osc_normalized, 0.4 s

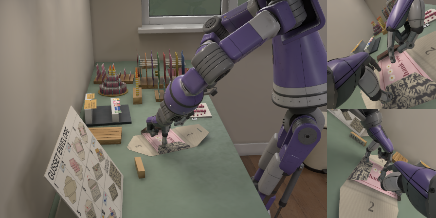R 372 55 45, 1 6 -100, 88 48 4, 0, tips 33 78 94, 29 110 121, 5 40 64, -10 38 59. L 448 151 29, 11 -12 -99, -66 73 -16, 46, tips 19 -6 123, 15 -89 125, 6 -44 74, -10 -40 66. Base. Camera 104 1533 730, 21 -90 -37, -97 -22 -1

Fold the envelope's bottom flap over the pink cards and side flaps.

[-0.125, 0.158, -0.128, -0.001, -0.018, 0.040, 1.00, 0.000, 0.000, 0.000, 0.000, 0.000, 0.000, 0.000, 0.000, 0.000, 0.000, 0.000, 0.000, 0.000, 0.000, 0.000, 0.000, 0.000, 0.000, 0.09, 0.004, 0.001, 0.006, 0.000, 0.000, 0.000, 0.000, 0.000, 0.000, 0.000, 0.000, 0.000, 0.000, 0.000, 0.000]
